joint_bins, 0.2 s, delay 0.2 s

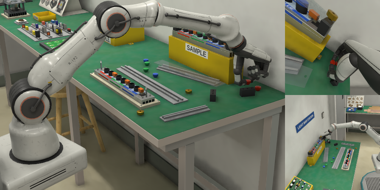R joints 25 45 61 1 42 -29, 826 -299 19, 4 -1 -100, 97 -24 4, 7, tips 24 45 154, 25 84 156, 9 62 99, -14 57 89, -30 56 80. Torso joints 334. Base. Camera -604 -1176 688, 64 66 -39, 71 -71 -3

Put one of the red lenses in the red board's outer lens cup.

124 100 164 128 119 135 0 128 129 128 128 128 128 128 128 126 128 128 126 128 129 126 128 128 128 128
